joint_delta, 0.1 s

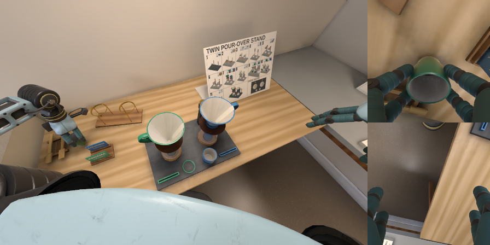R joints 94 89 -75 120 100 -106 -19, 362 -378 1021, 0 0 -100, 63 78 0, 112, tips 19 -66 131, 19 66 132, -19 66 132, -19 -66 131. L joints 96 110 -111 115 -104 87 -116, 264 523 837, -17 11 -98, -54 -84 0, 37, tips 19 26 130, 19 -27 131, -19 -28 131, -19 29 131. Torso joints 655. Base. Head 12 57. Camera 120 15 1341, 53 11 -84, 20 -98 0

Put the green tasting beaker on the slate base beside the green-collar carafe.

R500499500499500500500499i500499500m500499500r500500500 L519465560515539578530486t500494499i500511497m500512497r500487497 B500500500
